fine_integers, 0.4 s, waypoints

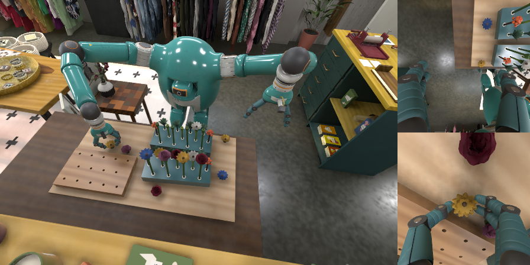R 506 -288 42, 0 0 -100, -67 74 0, 38, tips 0 -27 145, 12 28 146, -12 27 146. L 426 395 324, 0 0 -100, 0 -100 0, 126, tips 0 75 145, 12 -74 147, -12 -74 147. Base. Camera 934 208 823, -61 -8 -79, -19 98 5
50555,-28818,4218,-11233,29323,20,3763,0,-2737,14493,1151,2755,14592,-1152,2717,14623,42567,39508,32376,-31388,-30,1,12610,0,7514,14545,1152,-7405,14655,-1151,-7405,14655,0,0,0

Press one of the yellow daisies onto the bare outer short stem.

50397,-28382,5966,-11359,29278,20,2008,0,-1449,14129,1152,1752,14349,-1151,1719,14376,42577,39487,32377,-31389,-31,1,12610,0,7514,14544,1152,-7405,14655,-1152,-7405,14655,0,9,0
